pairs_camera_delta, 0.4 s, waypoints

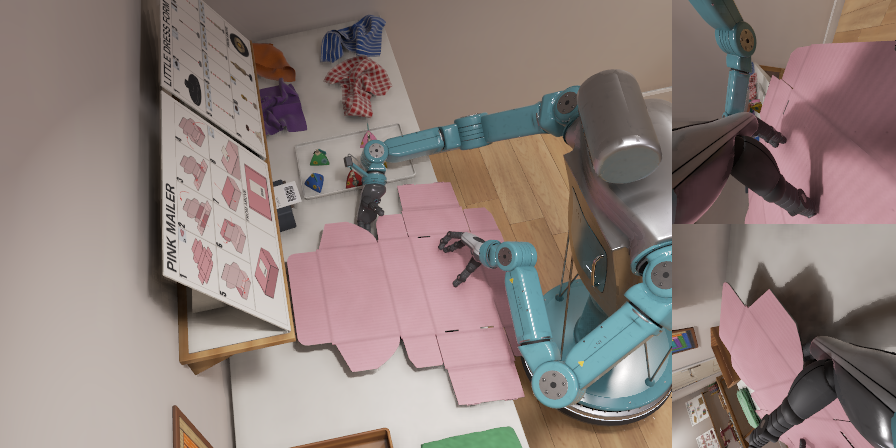R 95 18 1647, 18 61 -77, -26 79 56, 96, tips 15 -12 123, 21 105 124, 4 106 125. L 286 99 1631, -53 56 64, 16 80 -57, 88, tips 15 6 124, 20 -95 127, 4 -99 125. Base. Camera 2213, -12 -58 -80

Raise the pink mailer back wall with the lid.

R: position x=+19 y=-5 z=+3 rotation rx=-3.4 ry=-9.0 rz=+4.7 thumb thumb_x=+0 thumb_y=+0 thumb_z=+0 index index_x=+0 index_y=+0 index_z=+0 middle middle_x=+0 middle_y=+0 middle_z=+0 | L: position x=+1 y=+13 z=+18 rotation rx=-0.4 ry=-2.1 rz=+1.8 grip=+2 thumb thumb_x=+0 thumb_y=+0 thumb_z=+0 index index_x=+1 index_y=-9 index_z=-4 middle middle_x=+0 middle_y=+0 middle_z=+0 | base forward=+0 left=+0 turn_left=+0.0
